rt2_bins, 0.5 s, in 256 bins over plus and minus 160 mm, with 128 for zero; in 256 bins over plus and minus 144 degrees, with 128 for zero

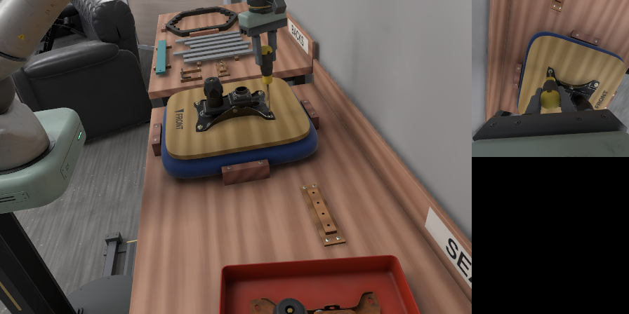R 649 162 254, 0 0 -100, -93 -37 0, 31. Base. Camera 492 -770 624, 4 81 -58, 99 -13 -11

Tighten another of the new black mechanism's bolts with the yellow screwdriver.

0 128 135 142 128 128 138 205 128 128 128
